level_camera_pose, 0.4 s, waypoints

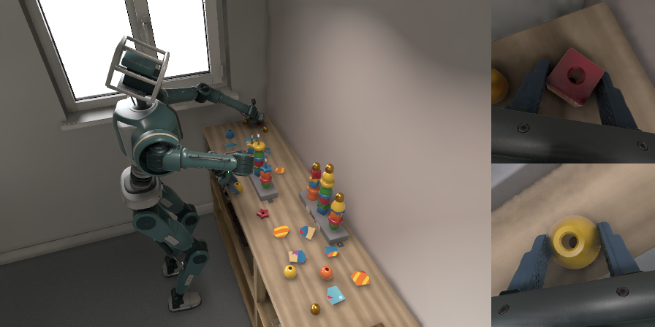R -70 1149 1239, 54 84 -2, -4 0 -100, 52. L 49 1145 1839, 22 72 66, 95 0 -32, 49. Base. Camera 1166, -2 63 78, 100 3 0
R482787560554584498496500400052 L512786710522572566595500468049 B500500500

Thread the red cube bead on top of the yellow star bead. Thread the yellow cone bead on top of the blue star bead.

R483786560554584498496500400042 L512784710523572565594500467039
